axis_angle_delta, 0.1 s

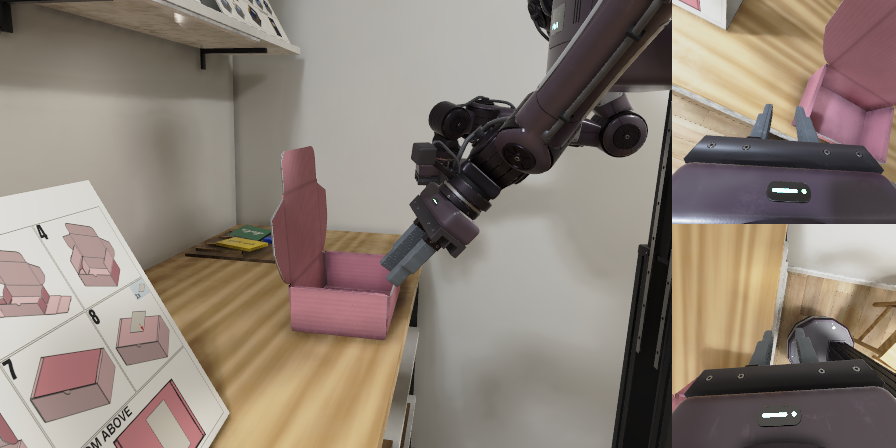R 272 -289 930, 3 -24 -97, -100 -10 0, 32. L 392 169 933, 64 -6 -77, 17 -96 22, 32. Base. Camera 432 859 1137, 6 -98 -20, -100 -6 2

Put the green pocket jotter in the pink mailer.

right position: 0.0 0.0 0.0
left position: 0.1 0.0 0.0
base: 1.0 -3.1 5.9
